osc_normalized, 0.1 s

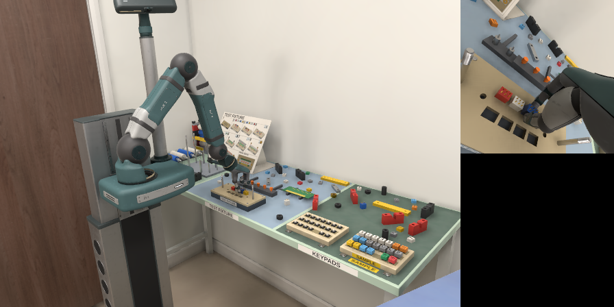R 120 449 910, 3 1 -100, 13 99 2, 3, tips 17 33 124, 16 57 125, 7 45 63. Base. Camera 1151 -528 1518, -71 64 -30, 68 73 -6

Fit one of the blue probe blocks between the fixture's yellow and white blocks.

[0.000, 0.000, 0.000, 0.000, 0.000, 0.000, 1.00, 0.000, 0.000, 0.000, 0.000, 0.000, 0.000, 0.000, 0.000, 0.000, 0.000, 0.000, 0.000]
